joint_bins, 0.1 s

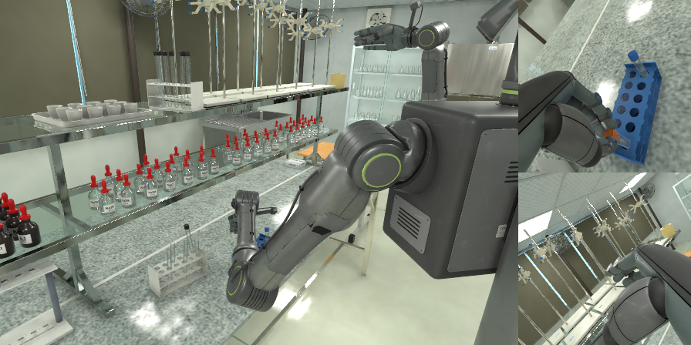R joints 75 10 108 20 -88 85, 724 8 861, 44 87 -24, 89 -38 25, 114, tips 18 -13 147, 25 124 148, 5 125 149, -15 125 145, -33 123 122. L joints 12 28 99 24 -75 8, 619 420 122, -4 2 -100, -100 0 4, 8, tips 18 -42 148, 28 -68 149, 7 -67 149, -12 -51 67, -26 -50 60. Torso joints 907. Camera -455 572 793, 93 -17 -33, -17 -99 2

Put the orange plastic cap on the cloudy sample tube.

128 128 128 128 128 128 255 128 128 128 128 128 128 128 128 128 128 128 128 128 128 128 134 125 123 123 120 125 0 128 131 129 128 126 129 128 126 129 128 128 128 128 128 128 128
